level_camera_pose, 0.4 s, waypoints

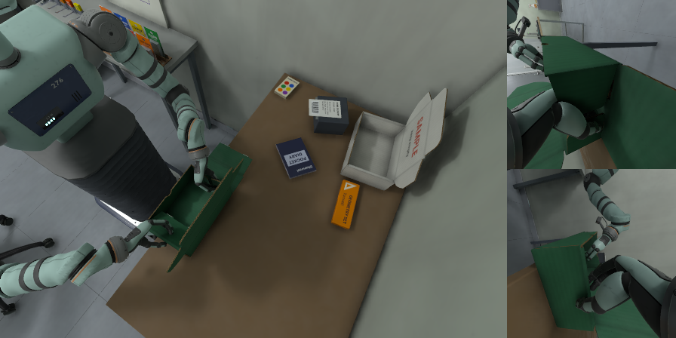R -242 726 132, 62 78 -6, 35 -21 91, 25, tips 12 18 105, 17 58 105, 3 54 105. L -115 777 305, 66 71 -24, 43 -9 90, 0, tips 9 -31 104, 18 -41 105, 4 -41 105. Base. Camera 1574, 1 90 43, 100 -1 0
R440681283562578494535479591025t500500500i500500500m500500500 L471694326566571476543491590000t500500500i500500500m500500500 B500500500

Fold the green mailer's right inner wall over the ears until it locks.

R441688283555581479545492589020t501505499i501498500m501498500 L472695326566572476543490590000t505485495i499507496m500503498
